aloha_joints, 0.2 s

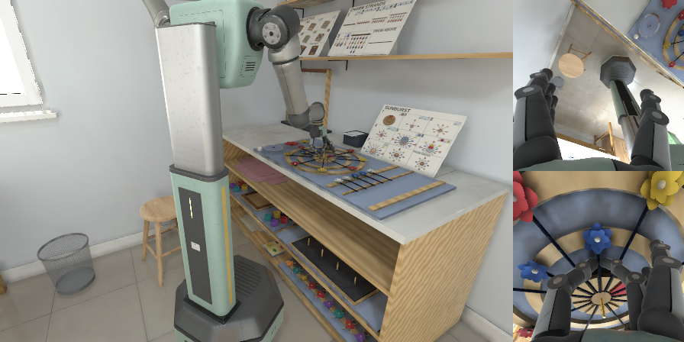R joints 22 4 -8 70 -15 -88 73, 599 -220 833, 6 -9 -99, 62 -78 11, 0, tips 0 -10 144, 23 80 145, 0 8 147, -23 77 145. L joints 162 52 -139 121 -84 39 -127, 411 331 1315, 0 0 -100, 0 -100 0, 126, tips 0 76 145, 23 -74 147, 0 -74 147, -23 -74 147. Torso joints 888. Base. Camera -792 -690 1308, 78 50 -38, 53 -85 -2
[2.819, 0.907, -2.422, 2.113, -1.462, 0.682, -2.213, 1.00, 0.000, 0.076, 0.145, 0.023, -0.074, 0.147, 0.000, -0.074, 0.147, -0.023, -0.074, 0.147, 0.381, 0.064, -0.135, 1.218, -0.270, -1.531, 1.274, 0.00, 0.000, -0.010, 0.144, 0.023, 0.080, 0.145, 0.000, 0.008, 0.147, -0.023, 0.077, 0.145, 0.888, 0.000, 0.000, 0.000]

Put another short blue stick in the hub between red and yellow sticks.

[2.819, 0.907, -2.423, 2.113, -1.462, 0.682, -2.213, 1.00, 0.000, 0.076, 0.145, 0.023, -0.074, 0.147, 0.000, -0.074, 0.147, -0.023, -0.074, 0.147, 0.388, 0.062, -0.140, 1.209, -0.269, -1.528, 1.273, 0.00, 0.000, -0.004, 0.142, 0.023, 0.081, 0.144, 0.000, -0.001, 0.143, -0.023, 0.078, 0.145, 0.888, 0.000, 0.000, 0.000]
